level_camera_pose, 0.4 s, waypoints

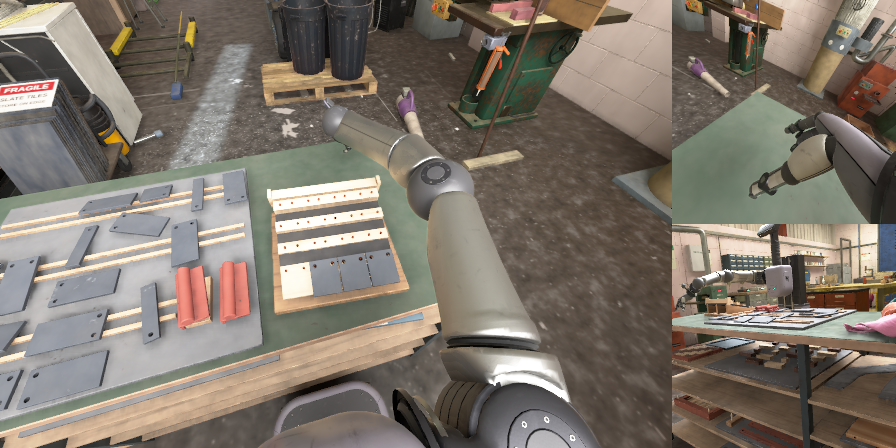R 73 461 631, -12 88 46, 97 -1 26, 55, tips 13 -7 104, 12 86 105, 5 37 62, -8 34 55. Base. Head -14 53. Camera 1346, 0 80 60, 100 0 0
R518615408488588546597499526055t500500500i500500500m500500500r500500500 B500500500 E500500

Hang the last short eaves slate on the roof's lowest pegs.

Rm500500499 B501576502
